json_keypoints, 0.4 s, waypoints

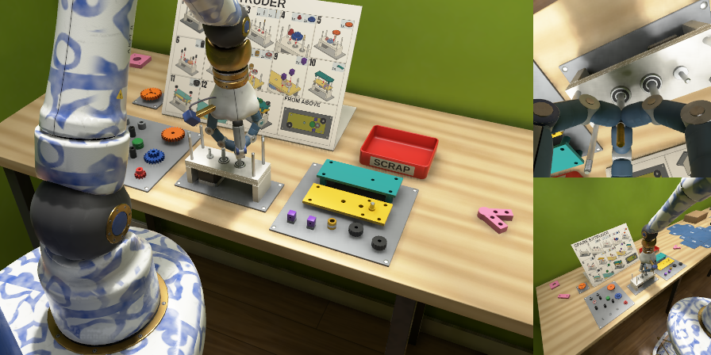R 453 -42 88, 4 -1 -100, 87 48 3, 3, tips 0 -10 132, 7 4 132, -9 5 132. Base. Camera -343 -363 694, 75 25 -62, 31 -95 -1
{"arm": {"points": [448.2, -40.0, 208.3, 443.2, -47.3, 88.1, 463.0, -36.3, 88.8], "thumb": [0.0, -9.7, 131.8], "index": [6.7, 4.0, 132.3], "middle": [-9.1, 5.0, 131.7]}, "base": [0.0, 0.0, 0.000]}

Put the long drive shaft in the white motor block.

{"arm": {"points": [448.1, -38.7, 230.8, 440.2, -47.4, 110.5, 465.8, -33.2, 111.3], "thumb": [0.0, -14.5, 132.2], "index": [11.3, 6.7, 132.9], "middle": [-13.0, 7.1, 132.1]}, "base": [0.2, 0.0, 0.000]}
